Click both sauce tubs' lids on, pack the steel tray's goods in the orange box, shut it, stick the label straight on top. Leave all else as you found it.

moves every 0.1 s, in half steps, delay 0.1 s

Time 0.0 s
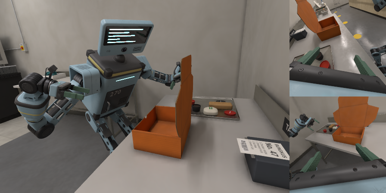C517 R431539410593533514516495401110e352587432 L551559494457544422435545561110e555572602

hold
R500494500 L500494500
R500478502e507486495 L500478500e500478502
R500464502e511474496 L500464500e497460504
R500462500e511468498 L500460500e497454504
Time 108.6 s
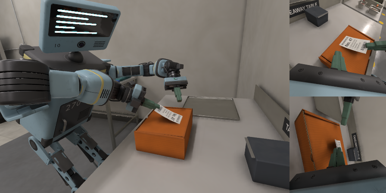C517 R512557399589546503546413480000e433511331 L537557415503562421400500496000e505534529

R491524503
R496516501
hold
hold
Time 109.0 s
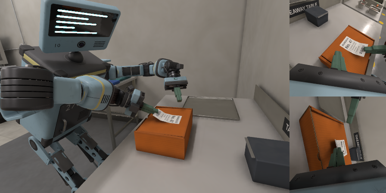C517 R511563400588547503546413480000e434514331 L537557415503562421400500496000e505534529

hold
L493506479
L485512455
L475520427
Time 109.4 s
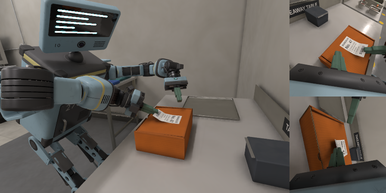C517 R511563400588547503546413480000e434514331 L537558414503562421400500496000e505534528

L471526412
L471526414
L478524432e507500444
L486522459
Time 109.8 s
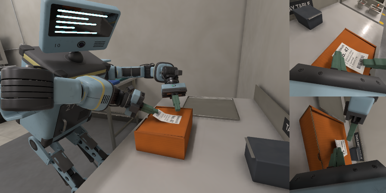C517 R511563400588547503546413480000e434514331 L531563397503562422400500496000e508535514

L495524483
L499526496
R500500500500500500512 L500524500
L500518502
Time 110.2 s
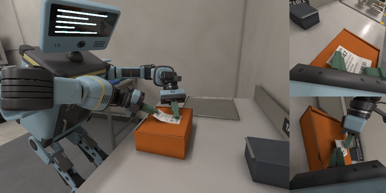C517 R511563400588547503546413480000e434514331 L529567391503561421400500496000e508536509

hold
hold
R498500500
R485496506
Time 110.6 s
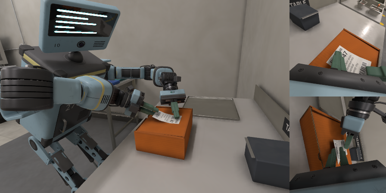C517 R510563400588546503546413480012e434514331 L529567391503560420400500496000e508537510

R474492510500500500488
R489494506
R511500496
R517514493
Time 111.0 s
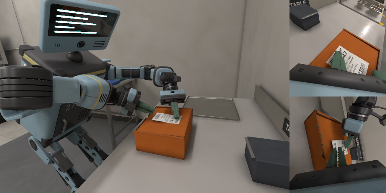C517 R507561401589546503546413481000e434513331 L529567391503560420400500496000e508537510

R515526494e506512503
R509528497
R504524499 L499518504
R502516500 L489518506
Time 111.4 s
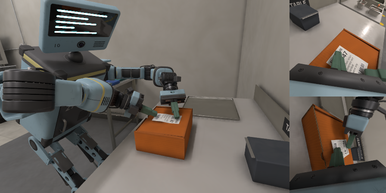C517 R510565400589546503546413481000e434516331 L529567391503560420400500496000e508537510

L478518511
L472518514
L469518515
L467518515
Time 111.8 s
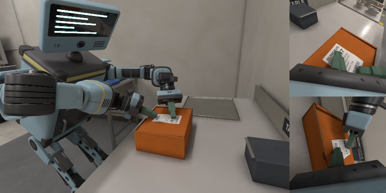C517 R510566400589546503545413481000e435517331 L524567393504560420400500496000e508536513

L467518515
L471518516
L473518514
L485516508
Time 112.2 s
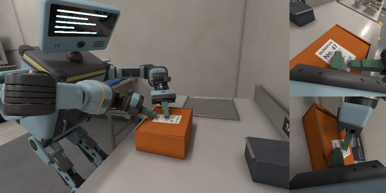C517 R510566400589546503545413481000e435517331 L518567396504560420400500496000e507536517

hold
hold
R502488498502500502530 L502494502504500501530e502484500
R501468494 L501474508
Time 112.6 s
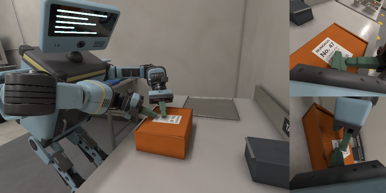C517 R510566400589546503545413481000e435517331 L516568397503560420400500496000e507536517

R490448472 L503450533
R476444448e440458456 L502444563
R469452428e422468445 L505452586
R466464418500500500517e410482441 L505464596500502500517
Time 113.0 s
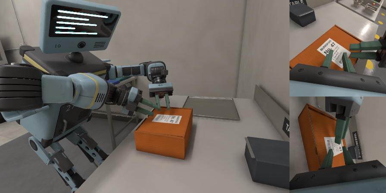C517 R507557394589546503546414480030e427511326 L517559404503562421400500496030e506531524

R463472411e402492444 L506472600
R463468411500500500519e393488449 L506468600500500500519
R465470413e395500457 L504468600
R466472420500500500509e401520462 L505472594500500500509
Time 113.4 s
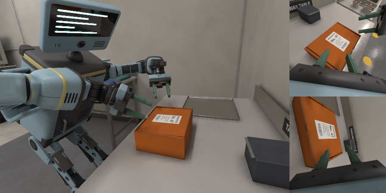C517 R500550376589546503546413480061e406507314 L518552425503561421400500496061e499529543

R474478435e421522473 L505478574
R483486455 L504486551
R494492477 L502494527
hold
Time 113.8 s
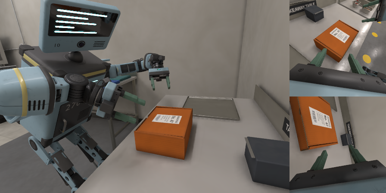C517 R493545362589546503546413480070e389511308 L519547441504561421400501496070e491528556

hold
R500502500
hold
hold
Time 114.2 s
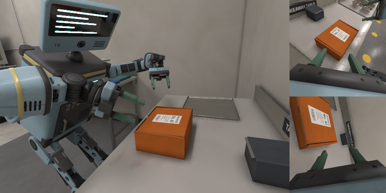C517 R493545361589546503546413480070e388511308 L519547442503561421400500496070e490528556

hold
hold
hold
hold
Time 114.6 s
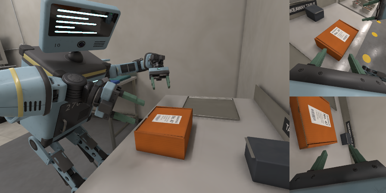C517 R493545361589546503546413480070e388511308 L519547442503561421400500496070e490528556

hold
hold
hold
hold
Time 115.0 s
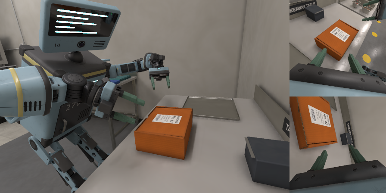C517 R493545361589546503546413480070e388511308 L519547442503561421400500496070e490528556

done
